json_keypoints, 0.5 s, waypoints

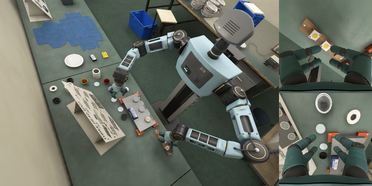R 525 -178 102, 1 0 -100, -100 -1 -1, 46, tips 19 -31 131, 19 31 131, -19 31 131, -19 -31 131. L 377 250 52, 0 0 -100, 71 -71 0, 18, tips 19 17 109, 19 -17 109, -19 -18 109, -19 17 109. Base. Camera 783 243 944, -40 -36 -84, -85 49 19
{"right": {"points": [524.1, -178.8, 222.4, 557.5, -178.1, 102.6, 491.9, -178.5, 102.2], "thumb": [18.6, -31.0, 131.1], "index": [18.6, 30.9, 130.9], "middle": [-18.6, 30.8, 130.9], "ring": [-18.6, -30.7, 131.1]}, "left": {"points": [376.1, 250.0, 172.4, 390.0, 236.6, 52.5, 363.1, 263.4, 52.4], "thumb": [18.6, 17.4, 109.1], "index": [18.6, -16.8, 108.8], "middle": [-18.6, -17.5, 108.7], "ring": [-18.6, 17.2, 108.8]}, "base": [0.0, 0.0, 0.000]}

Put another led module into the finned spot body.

{"right": {"points": [523.9, -178.9, 222.4, 557.7, -178.1, 102.6, 491.5, -178.5, 102.3], "thumb": [18.6, -32.1, 131.2], "ring": [-18.6, -30.8, 131.1]}, "left": {"points": [374.6, 245.9, 128.1, 389.5, 231.4, 8.3, 362.3, 258.4, 7.8], "thumb": [18.6, 17.3, 109.2], "index": [18.6, -16.7, 108.9], "middle": [-18.6, -17.4, 108.8], "ring": [-18.6, 18.1, 108.7]}, "base": [0.1, 0.0, 0.000]}
